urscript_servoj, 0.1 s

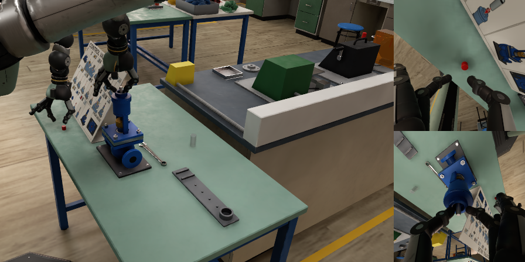R joints 114 23 -111 124 -57 2 38, 435 -2 277, 13 24 -96, -89 46 -1, 20, tips 0 -18 142, 23 77 145, 0 20 145, -23 78 145. L joints 77 66 -115 123 -61 -15 -82, 301 292 52, -14 -9 -99, 70 -71 -4, 29, tips 0 24 145, 23 -100 131, 0 -22 146, -23 -103 129. Torso joints 790. Base. Camera -9 -1040 778, 51 70 -50, 83 -56 7
servoj([1.9826, 0.4045, -1.9290, 2.1558, -0.9890, 0.0415, 0.6570]) # right
rq_move(215) # right
set_thumb([0.000, -0.018, 0.142]) # right
set_index([0.023, 0.077, 0.145]) # right
set_middle([0.000, 0.020, 0.145]) # right
set_ring([-0.023, 0.078, 0.145]) # right
servoj([1.3462, 1.1445, -2.0140, 2.1530, -1.0700, -0.2536, -1.4349]) # left
rq_move(196) # left
set_thumb([0.000, 0.024, 0.145]) # left
set_index([0.023, -0.100, 0.131]) # left
set_middle([0.000, -0.022, 0.146]) # left
set_ring([-0.023, -0.103, 0.129]) # left
set_torso([0.790])
set_base([0.000, 0.000, 0.0000])

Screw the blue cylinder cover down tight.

servoj([1.9715, 0.3995, -1.9367, 2.1445, -1.0039, 0.0344, 0.6980]) # right
rq_move(245) # right
set_thumb([0.000, 0.016, 0.122]) # right
set_index([0.023, 0.077, 0.146]) # right
set_middle([0.000, -0.032, 0.104]) # right
servoj([1.3468, 1.1398, -2.0131, 2.1501, -1.0722, -0.2512, -1.4320]) # left
rq_move(195) # left
set_thumb([0.000, 0.025, 0.144]) # left
set_index([0.023, -0.104, 0.128]) # left
set_middle([0.000, -0.023, 0.147]) # left
set_ring([-0.023, -0.102, 0.129]) # left
set_base([0.000, 0.000, -0.0001])
